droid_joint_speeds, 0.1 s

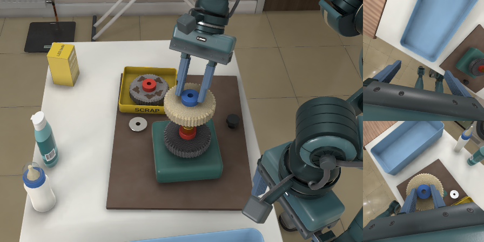R joints 117 42 -99 97 -76 65 11, 536 -112 221, 38 36 -85, 70 -71 1, 35. L joints 124 27 -112 65 119 -98 35, 543 198 253, 0 0 -100, 0 -100 0, 110. Torso joints 260. Base. Camera 813 379 804, -30 -57 -76, -91 42 5

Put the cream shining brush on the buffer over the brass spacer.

[-0.06, 0.02, -0.03, 0.06, -0.07, -0.08, 0.03, 0.72, 0.00, 0.00, 0.00, -0.01, 0.00, 0.00, 0.00, 0.00, -0.001, 0.000, 0.000, 0.00]
